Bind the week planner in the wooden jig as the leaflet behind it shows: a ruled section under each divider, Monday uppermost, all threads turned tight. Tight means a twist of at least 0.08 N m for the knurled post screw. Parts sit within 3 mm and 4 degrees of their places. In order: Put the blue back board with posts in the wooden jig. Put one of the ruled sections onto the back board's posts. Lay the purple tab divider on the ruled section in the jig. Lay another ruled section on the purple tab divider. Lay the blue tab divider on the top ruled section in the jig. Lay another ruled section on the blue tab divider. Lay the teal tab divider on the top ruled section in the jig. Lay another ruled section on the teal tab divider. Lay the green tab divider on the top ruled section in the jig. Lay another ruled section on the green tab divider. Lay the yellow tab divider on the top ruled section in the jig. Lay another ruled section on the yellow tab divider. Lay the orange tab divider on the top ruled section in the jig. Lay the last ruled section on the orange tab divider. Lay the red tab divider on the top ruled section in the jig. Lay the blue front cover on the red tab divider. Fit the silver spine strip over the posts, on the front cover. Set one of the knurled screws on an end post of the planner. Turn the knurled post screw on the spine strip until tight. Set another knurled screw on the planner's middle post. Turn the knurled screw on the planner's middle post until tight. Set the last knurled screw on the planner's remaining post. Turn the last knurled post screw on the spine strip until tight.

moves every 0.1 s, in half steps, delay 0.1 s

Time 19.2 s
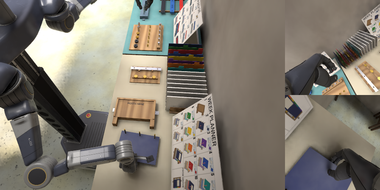C557 R478733308513579560484562423012t515536625i523567625m507559626r490540566l479539560e399671282 L495636476499600500401500516012t515467624i523439626m507440625r490460566l479461560e420634515

R496496495504500499500t503523489i499489496m499485492r500500497l501500497
R498496494504500501500t503521490i499490497m499484492r500500497
R498496494504500501500r500500497l501501498
R497498497504500499500i499492498r500500497l500500498
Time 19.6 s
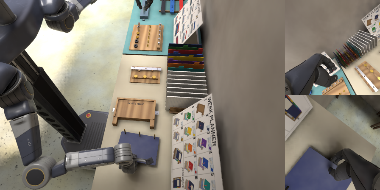C557 R478732308514576563484565426002t516541622i523560623m508557625r490540562l479539557e398671282 L494636476500600500401500516012t515467624i523439626m507440625r490460566l479461560e420634515

R497498497508500498500r500500497l500500498e494498495
R497496499513500496500e492498496
R497492497522500495500t502520491r500501497l500501498
R498492494527500494500t502521491i498493498m496484492l500501498
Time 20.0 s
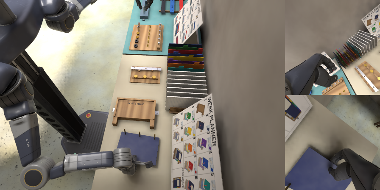C557 R478731307515571568485570430000t516542622i523558624m509556625r491540559l479540554e396671282 L495636476499600500401500516012t515467624i523439626m507440625r490460566l479461560e420634515

R498492492531500492500
R496490495533500492500t502522490i499494498r499501499l500501498
R497490497532500494500
R499490496532500494500
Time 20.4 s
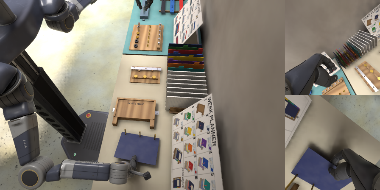C557 R478729307518553583489585448000t516542623i523556623m509554625r490541557l478541552e392674283 L495636476500600500401500516012t515467624i523439626m507440625r490460566l479461560e420634515

R497492497531500492500t502523489m496485492r500502499
R497488497531500492500
R498470501527494492500
R499454511522488489500e511490495
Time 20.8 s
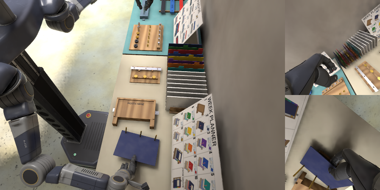C557 R478726306520531593494595469000t516541623i523555623m507553624r490543556l478542551e392676285 L495636476499600500401500516012t515467624i523439626m507440625r490460566l479461560e420634515

R504446526517484486500t502524489m498488494
R506448540515482487500
R505456557515482487500
R507468569514482485500
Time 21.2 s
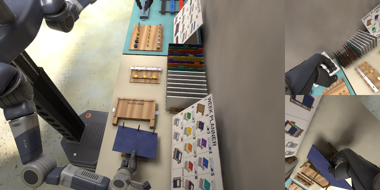C557 R478715312511517598505598483000t518542623i523557623m508553625r490543556l478542551e394675285 L494636476500600500401500516012t515467624i523439626m507440625r490460566l479461560e420634515

R507482577515484487500t499522489i499493497m497486492
R509490577513486488500e516514518
R507496563510488491500
R504498545506492494500
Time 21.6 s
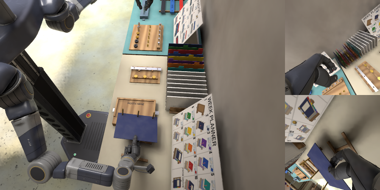C557 R480710328500506600516598494000t518543623i523557624m508553625r490543556l478542551e397678288 L495636476499600500401500516012t515467624i523439626m507440625r490460566l479461560e420634515

R501498523t498521490
R498498507
hold
R497500499
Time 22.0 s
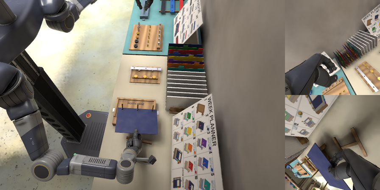C557 R481710334497504600519598497000t518543623i523557623m508553625r490543556l478542551e398680290 L495636476499600500401500516012t515467624i523439626m507440625r490460566l479461560e420634515

hold
hold
Rt497521490i499493498
hold
B500501499
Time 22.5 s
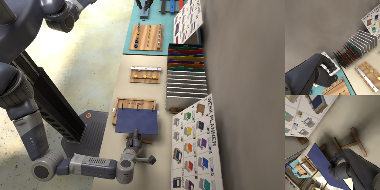C557 R481710334497504600519598497000t518542623i523557624m508553625r490543556l478542551e398680290 L495636476499600500401500516012t515467624i523439626m507440625r490460566l479461560e420634515

B499509495
B497523486
Rt496521490 B495537477
B495547472
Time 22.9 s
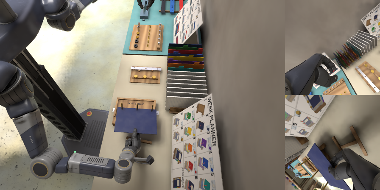C557 R479711335500503600519598497000t518542623i523557624m508553625r490543556l478542551e396680294 L497636477500600501402499519012t515467624i523439626m507440625r490460566l479461560e422634518

B494550471
B495547472
B496537477
B497522486
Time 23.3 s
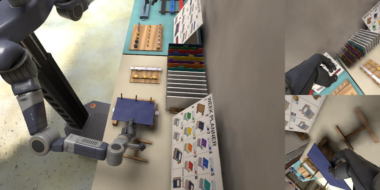C557 R475710350508504600519598494000t518542623i523557624m508553625r490543556l478542551e388680312 L505637490499600499404500527012t515467624i523439626m507440625r490460566l479461560e433634534

hold
hold
Rt495521490
hold
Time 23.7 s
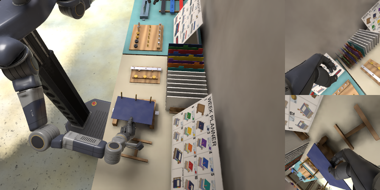C557 R474710349510503599519598495000t518542623i523557624m508553625r490543556l478542551e387680318 L506636489500600500404500529012t515467624i523439626m507440625r490460566l479461560e437634537

hold
hold
hold
hold
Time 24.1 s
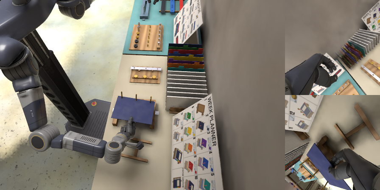C557 R474710351510504599518598494000t517542623i523557624m508553625r490543556l478542551e387680317 L507636490499600500404500529012t515467624i523439626m507440625r490460566l479461560e437634537

hold
hold
R498500505499498498500 L499502487503504497500
R498502510496498495500t494521490 L501506473504508494500
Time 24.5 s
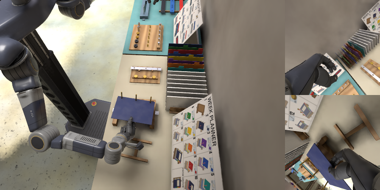C557 R474710350510504599519598495000t517542623i523557624m508553625r490543556l478542551e387680317 L506636489500600500404500529012t515467624i523439626m507440625r490460566l479461560e437634537

R499510516490496492500 L503512448508516488500
R498516519487494491500 L506516427511524482500
R498524519487492491500 L506518413513528481500e531512481
R498528514490494492500 L506520412512528479500e530506480
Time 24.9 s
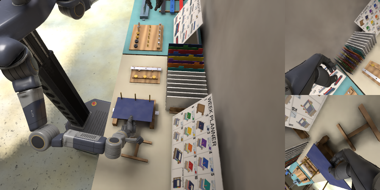C557 R474713354506511599524596488000t517542623i523557624m508553625r490543556l478542551e386681318 L508639477510599506410507542012t515467624i523439626m507440625r490460566l479461560e441637535

R498522510 L506522412514528478500
R496512506497500497500 L506522412514528478500
R497504503499500498500 L506524412512528479500
R498500501 L506524412512528479500e538508467
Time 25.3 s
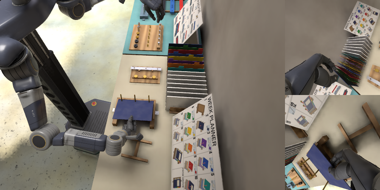C557 R474718356505516599528595484000t517542623i523557624m508553625r490543556l478542551e385682320 L511644458528595513422515561012t515467624i523439626m507440625r490460566l479461560e448638530

L506526413514528478500e536506468
L506526413513528476500e534508464
L506528413511528477500e533510463
L506530413512528479500
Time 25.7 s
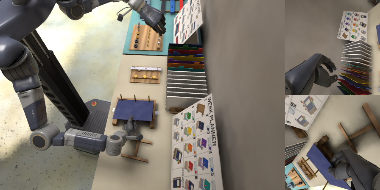C557 R474718356505515599528595484000t517542623i523557624m508553625r490543556l478542551e385682320 L514650439546588514440519578012t515467624i523439626m507440625r490460566l479461560e456639523

L507532415512528479500
L507532415512528479500
Rt493521490i500494498 L507536415514528478500
L507536415514528478500e528506456
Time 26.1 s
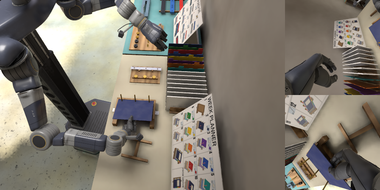C557 R474718356505515599528595484000t517542623i523557624m508553625r490543556l478542551e385682320 L517657420562578512461518590012t515467624i523439626m507440625r490460566l479461560e464642513

L508540417512530479500
Ri499496498 L508544417512530479500
L508548417512528479500
L509554419512528479500
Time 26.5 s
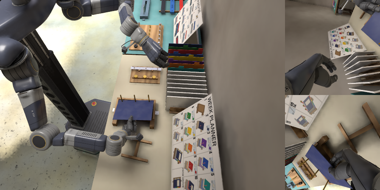C557 R474718356505515599528595484000t516542623i523556623m508553625r490543556l478542551e385682320 L519666401575566504484512598012t515467624i523439626m507440625r490460566l479461560e469644502

L508562422512528479500e513522448
L508570426511526480500e509526447
L507578439510522482500e502534453
L505580454508516488500e495542460
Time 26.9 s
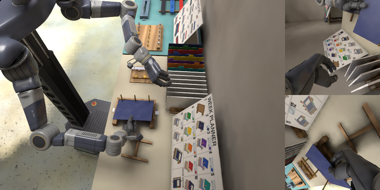C557 R474718355505515599528595484000t516542623i523557623m508553625r490543556l478542551e385682320 L522680383584554494505503600012t515467624i523439626m507440625r490460566l479461560e472649490

L504564474503510492500e492538473
L502544490
L500520500499502498500
L498504501
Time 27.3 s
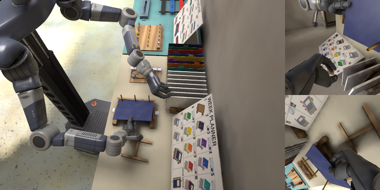C557 R474718355505515599528595484000t516542623i523557623m508553625r490543556l478542551e385682320 L523692377586550490511500599012t515467624i523439626m507440625r490460566l479461560e471657485

hold
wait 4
R497498503 L500498504
L501498506
hold
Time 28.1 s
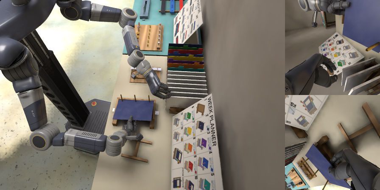C557 R474718356505515599528595484000t516542623i523557623m508553625r490543556l478542551e385682320 L523692377586550490511500599012t515467624i523439626m507440625r490460566l479461560e471657485

hold
L498498501
L498500501
R501500502500498504500 L498512501
R501502502501498506500 L499528503
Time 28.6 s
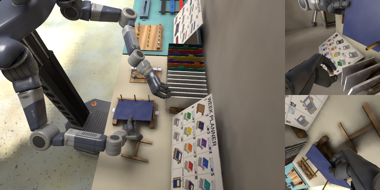C557 R474718356504515599528595484000t516542623i523557623m508553625r490543556l478542551e385683320 L523692377586550490511500599012t515467624i523439626m507440625r490460566l479461560e471657485

R503504503500500509500 L499540503
R502506504501500511500 L499544503
R500508504502498508500 L498540501
R499508503 L498532501500500500500t500496500i500506499m500504500
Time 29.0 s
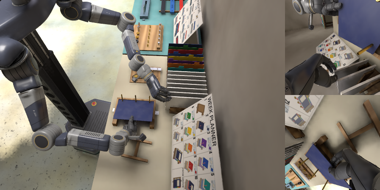C557 R475719356502515599521597485000t516542623i523557623m508553625r490543556l478542551e388681319 L523701378586550490511500599012t515467624i523439626m507440625r490460566l479461560e468663484

R498506505 L498518501t500495500m500505500
R494504507 Lt500495500i500506500m500505500
R495504509 L497498503t500495500i500504500m500505500
R500504509498502501500 Lt500501500i500499500m500505500
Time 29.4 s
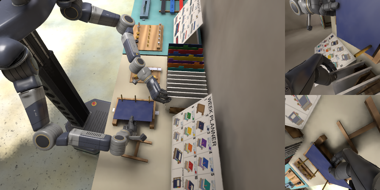C557 R474721357502515599520597485000t516542623i523557623m508553625r490543556l478542551e389681320 L523705377586550490511500599003t515463625i524445626m507444625r490460566l479461560e466667483

R500508509494504505500 L499496503t500494498i500503499m499502499
R498512505490506511500 L498488501t502482493i498509497m499506496r500500497l500500498
R496514502485510516500 L498464501t503471487i497514494m499510493l501500497
R496518502482514517500 L498438501t504470485i496515493m499513492r500500497
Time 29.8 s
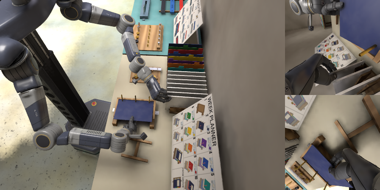C557 R475724358505521598514597479000t515542623i523557623m508553625r490543556l478542551e389681320 L523703377586550490511500599000t515461624i524446626m506446625r490460565l478461558e466666484

R496520502481514520500e510486489 L499412503m499514492r500500497l501499497
R497518503479512521500 L497394503r500500497
R497514503480508514500m497484491 L497386503t503472486i498516493r500500497l500500498e532408503
R498510505481506507500t496515493i500497499m497487493 L499386503r500500497l500500498
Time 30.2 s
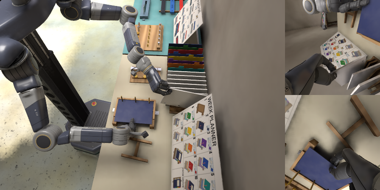C557 R475729357510536593498593464000t514543623i523557623m508555626r490543556l478542551e391679318 L523684377586550490512500599000t516460624i521446625m509446625r490460561l479460555e472654485

R498506505485502505500t499505499i500499500m499495498 L499386503
R495502504490500502500t501499500i500501500m501500500 L496388502r500499497l500499498
R495502504492500502500t501498500i500502500m502501500 L496408502
R497500503494500501500t500497500i500503500m501503499 L498434501
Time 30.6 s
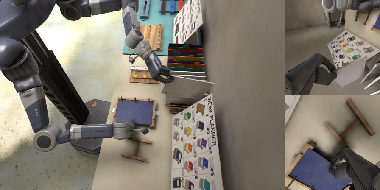C557 R475730357510545589495589455001t515541623i524558624m507556626r490543556l478542551e392678317 L523660377586550490512500599000t516460624i521446625m509446625r490459558l478460553e476635486

R497498497494500501500t500497500i500504500m501504499 L501466502r500499499l500499499
R497498488492500502500t500485500i500513501m500514499r500498504l500499504 L501488502
R496496482492500502500t500482500l500499503
R496494482492500502500t500488500i500507501m499508500r500498507l501498505 Lm496514492r499499499
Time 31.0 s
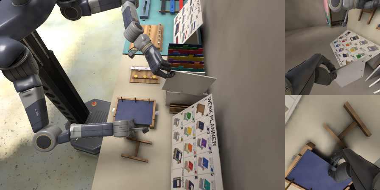C557 R474730355510550586494587451020t515531624i524567624m508565625r490542558l478541553e392677316 L523654377586550490511500599000t516460624i521446625m509446625r490459557l478458551e477629486

R495490480494500501500t500496501i500500501r500500504l500500503
R495486480496500500500r500500504l500500503
R497474479499500498500m499500500l500500502
R497462479504500498500r500500502
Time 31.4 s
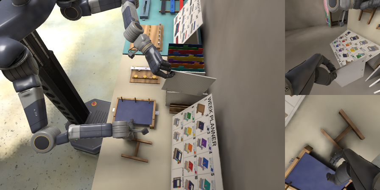C557 R474728351510553584494585447032t515523625i524570626m507570625r490541564l478540557e392675315 L523654377586550490511500599000t516460624i521447625m509446625r489458556l478458551e477629486

R496470486l500500501
R497484495r500499501l501500501
R497494499r500499501
hold
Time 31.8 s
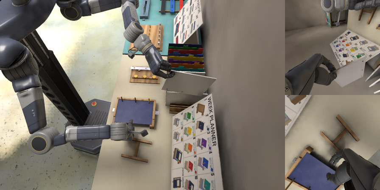C557 R474723348510552585494586449031t515523625i524570626m506570625r490541565l479540558e391674313 L523654377586550490511500599000t516460624i521446625m509446625r489458556l478458551e477629486

Rl500499501 Lt502472487i499515493m496515491r500499500
R498498501
hold
Li498513494
R498496501t500502500i500499500e505492496 L497498503
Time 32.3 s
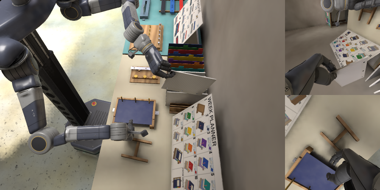C557 R473723348510552585494586449031t515523625i524570626m506570625r490540566l479539559e391674313 L523654377586550490511500599000t515461624i523447625m507446625r490457556l478458551e477629486

R502476499500502500500t500501500m500499500e507486490 L492498506505502496500i497512495
R506452499500504500500e510480489 L484498509510504493500t503471486i496510496m498515492
R511424506500510500500e516474486 L473496513517506488500
R518402511500514500500e524466485 L464496517523510483500i497512495m498515491
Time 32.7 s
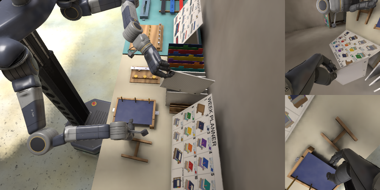C557 R474718347511552585493586449029t515525625i524569626m506569625r490540566l479539560e391671311 L522654378587549491513496599000t515461624i524447625m507446625r490457556l478458551e477627486

R524394518500514500500e531462486 L459496521528512480500
R526394523500516500500e537460490 L455496523530512480500
R525396526502516499500e541458492 L455496521528512480500m502512494
R526396528502516499500e544454495 L457498522528512480500
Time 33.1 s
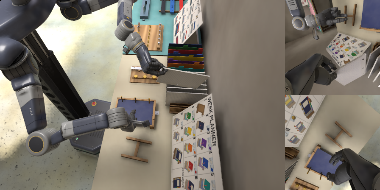C557 R480696350521552583487585449029t515525625i524569626m506569625r490540566l479539560e397663308 L514653382592538492519475595000t516461624i525447625m502447624r490457556l478458551e476620488

R529398530500516500500e547450498 L457498522530512480500
R530398532500516500500e552446503 L457496522530512480500t500472486m499513492
R529400535502516499500e552444507 L455496523528512479500
R530400537502516499500 L455496523528512479500
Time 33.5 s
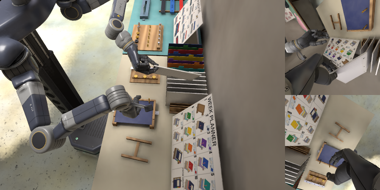C557 R487674356531552580481585451029t515525625i524569626m506569625r490540566l479539560e407652308 L505652386596526490522451585000t517461624i526447625m507447625r490457556l478458551e474611487

R533402538502516499500 L456496520530512480500
R533406542500516500500 L457496522530510480500e498484486
R535414548500514500500 L457496522530510480500e504502489
R533428549500512500500 L457498522528512480500e504508489
